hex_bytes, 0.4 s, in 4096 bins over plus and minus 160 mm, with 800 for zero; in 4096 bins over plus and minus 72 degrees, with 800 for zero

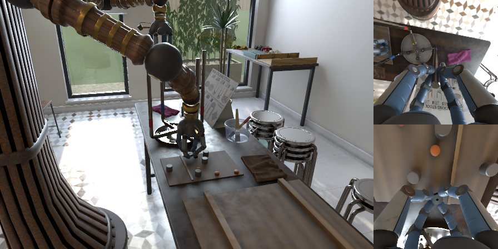R 22 649 1141, 0 100 0, -88 0 47, 24, tips 0 -21 175, 25 -3 177, -3 23 176, -19 0 175. L -138 262 1531, 0 100 0, -94 0 34, 14, tips 0 16 179, 17 0 179, 0 -17 180, -17 0 179. Base. Camera 685, 0 40 92, 100 -1 0

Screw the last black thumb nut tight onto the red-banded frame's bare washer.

83F91B5D18017FD7F1F3980081D7FA7EB8047F28007E67F381980B7F6800800800800800800FFF800800800800800800800800800800800800800800800
